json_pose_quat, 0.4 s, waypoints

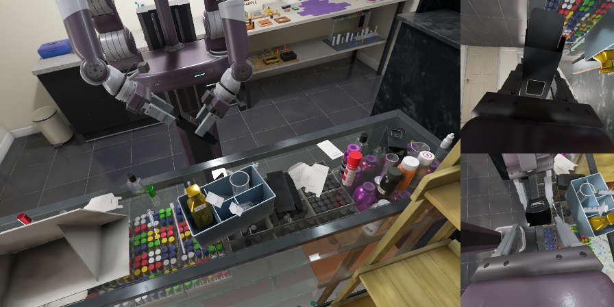R 396 -62 239, 9 66 -74, 99 2 14, 68. L 410 17 173, 13 -74 -66, 99 3 16, 55. Base. Camera 1073 14 682, -70 10 -70, 24 96 -11
{"right": {"position": [0.396, -0.062, 0.239], "rotation": [0.205, -0.636, -0.684, -0.293], "gripper": 0.068}, "left": {"position": [0.410, 0.017, 0.173], "rotation": [0.343, 0.658, 0.630, -0.230], "gripper": 0.055}, "base": [0.000, 0.000, 0.000]}

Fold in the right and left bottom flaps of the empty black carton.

{"right": {"position": [0.402, -0.041, 0.228], "rotation": [0.210, -0.636, -0.680, -0.298]}, "left": {"position": [0.409, 0.017, 0.173], "rotation": [0.343, 0.657, 0.630, -0.231], "gripper": 0.051}}
